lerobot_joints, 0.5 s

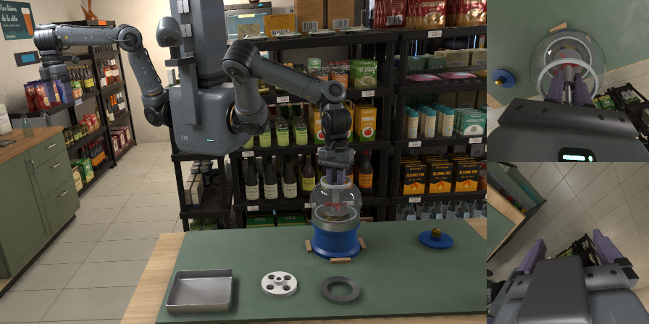R joints 167 -2 145 81 85 81 -129, 429 -345 509, 0 0 -100, 0 -100 0, 94. L joints 138 11 94 115 55 35 -49, 210 621 227, 0 -1 -100, -4 -100 1, 21. Torso joints 755. Base. Camera 1256 967 716, -79 -51 -34, -52 85 -7
{"right_j1.pos": 167.0, "right_j2.pos": -2.0, "right_j3.pos": 145.4, "right_j4.pos": 81.2, "right_j5.pos": 84.5, "right_j6.pos": 81.0, "right_j7.pos": -129.2, "right_grip.pos": 100, "left_j1.pos": 137.6, "left_j2.pos": 11.4, "left_j3.pos": 93.8, "left_j4.pos": 114.9, "left_j5.pos": 54.6, "left_j6.pos": 35.3, "left_j7.pos": -48.7, "left_grip.pos": 23, "t1.pos": 755.2, "forward.pos": 0.0, "left.pos": 0.0, "turn_left.pos": 0.0}

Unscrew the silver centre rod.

{"right_j1.pos": 167.1, "right_j2.pos": -2.0, "right_j3.pos": 145.5, "right_j4.pos": 81.2, "right_j5.pos": 84.5, "right_j6.pos": 81.1, "right_j7.pos": -129.1, "right_grip.pos": 100, "left_j1.pos": 145.5, "left_j2.pos": 11.7, "left_j3.pos": 99.2, "left_j4.pos": 115.8, "left_j5.pos": 42.3, "left_j6.pos": 38.2, "left_j7.pos": 10.6, "left_grip.pos": 11, "t1.pos": 755.0, "forward.pos": -0.1, "left.pos": 0.0, "turn_left.pos": 0.0}
